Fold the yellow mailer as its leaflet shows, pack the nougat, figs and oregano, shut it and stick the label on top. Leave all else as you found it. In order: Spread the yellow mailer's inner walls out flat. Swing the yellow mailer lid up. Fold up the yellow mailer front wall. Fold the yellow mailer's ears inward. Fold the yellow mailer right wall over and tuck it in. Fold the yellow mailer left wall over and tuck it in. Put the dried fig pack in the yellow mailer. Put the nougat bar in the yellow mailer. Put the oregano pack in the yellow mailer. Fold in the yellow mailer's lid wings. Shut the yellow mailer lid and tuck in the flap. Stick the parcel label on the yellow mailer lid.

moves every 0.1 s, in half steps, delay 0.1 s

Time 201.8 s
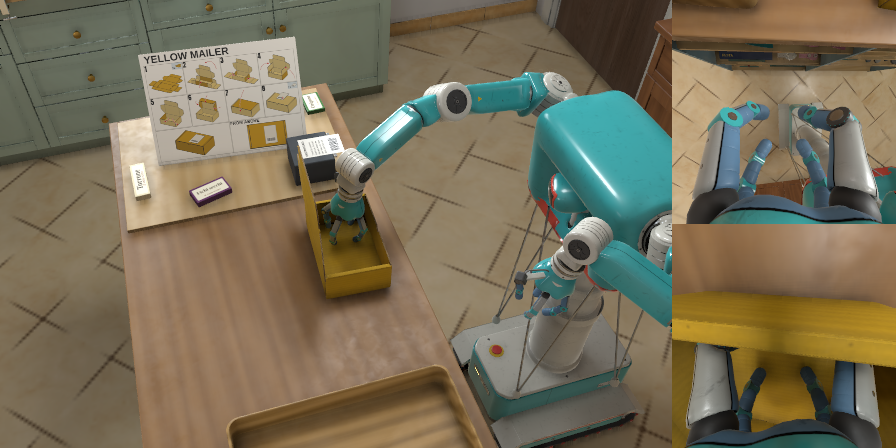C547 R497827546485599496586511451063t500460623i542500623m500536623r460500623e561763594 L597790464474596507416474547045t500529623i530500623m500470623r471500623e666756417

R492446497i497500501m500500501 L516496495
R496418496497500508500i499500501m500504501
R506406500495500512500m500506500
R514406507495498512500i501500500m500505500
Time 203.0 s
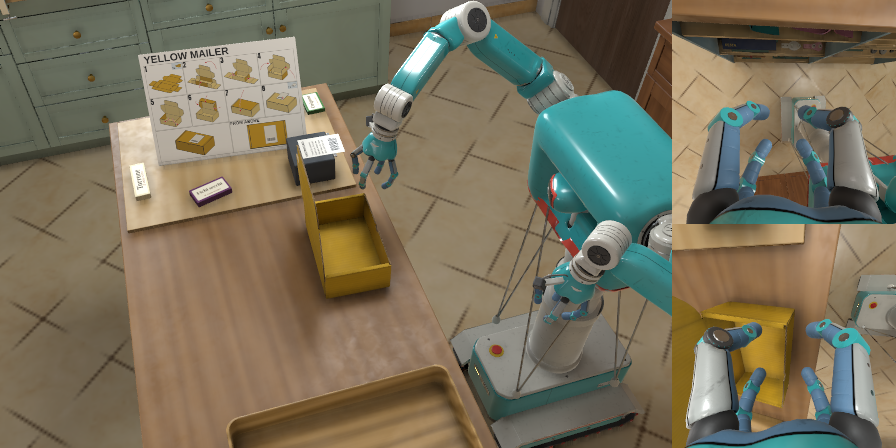C547 R519796567478597486586513451066t500460623i540500623m500539623r460500623e576726634 L603789461477597508415476547045t500529623i530500623m500470623r471500623e673756417

R579480573496498494500
R579482573496498494500
R577480569495498492500e539520602
R551486547
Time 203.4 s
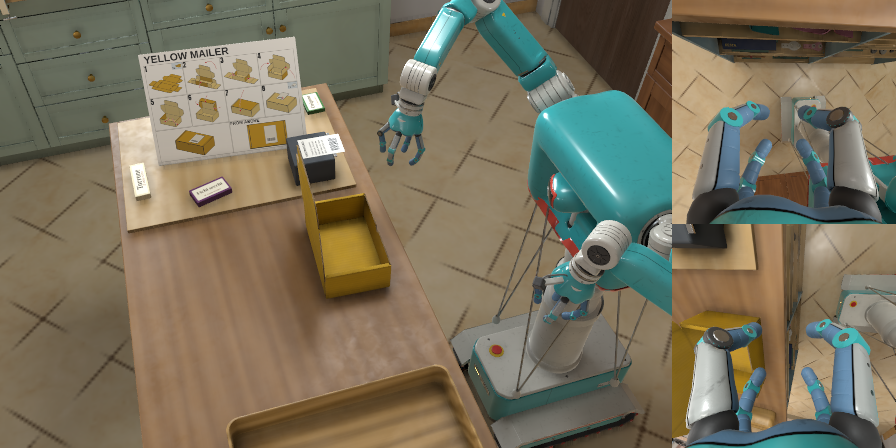C547 R536792583482597482587507451066t500460623i540500623m500539623r460500623e585727657 L603789461477597508415476547045t500529623i530500623m500470623r471500623e673756417

R517494519500500498500
R502498500
hold
hold
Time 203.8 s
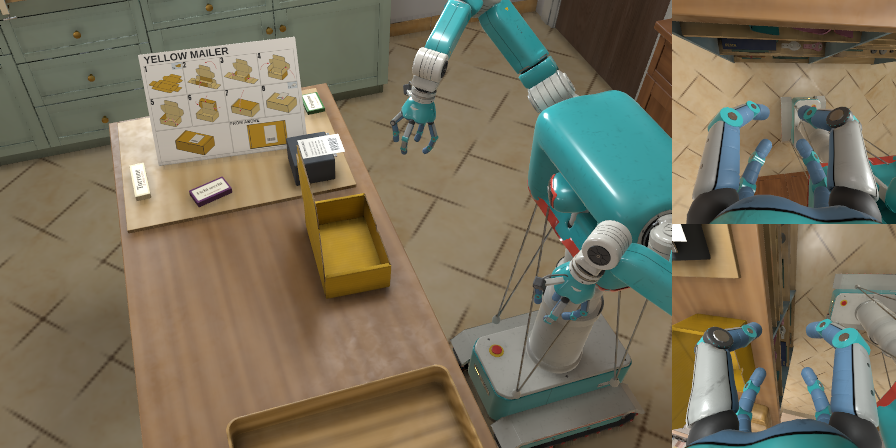C547 R541791587483597482587506451066t500460623i540500623m500539623r460500623e586728660 L603789461477597508415476547045t500529623i530500623m500470623r471500623e673756417

hold
L502496500
L504496502
L504496502
